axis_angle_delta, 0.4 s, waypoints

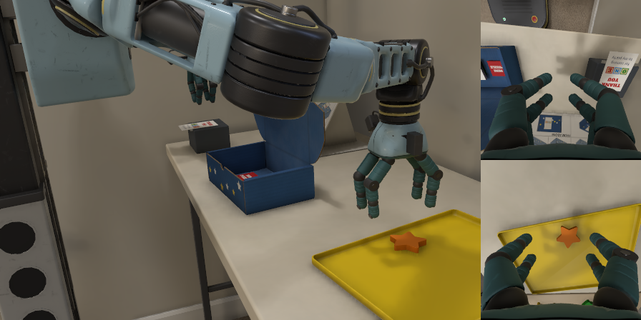R 473 -315 84, -1 1 -100, 99 -13 -1, 84, tips 19 -50 131, 19 50 131, -19 49 131, -19 -49 131. L 354 334 186, 0 0 -100, 1 100 0, 25, tips 19 21 131, 19 -21 131, -19 -21 131, -19 21 131. Base. Camera 15 -871 389, 32 90 -30, 93 -36 -9

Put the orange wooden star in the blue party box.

right position: 1.4 -2.1 -0.8; rotation: -0.83 -0.54 -0.11 1.0; gripper: 8.4; thumb: 0.0 0.0 0.0; index: 0.0 0.0 0.0; middle: 0.0 0.1 0.0; ring: 0.0 0.0 0.0
left position: 0.0 0.0 0.0; rotation: -0.24 0.97 -0.06 0.1; gripper: 2.6; thumb: 0.0 0.0 0.0; index: 0.0 0.0 0.0; middle: 0.0 0.0 0.0; ring: 0.0 0.0 0.0
base: 0.0 0.0 0.0
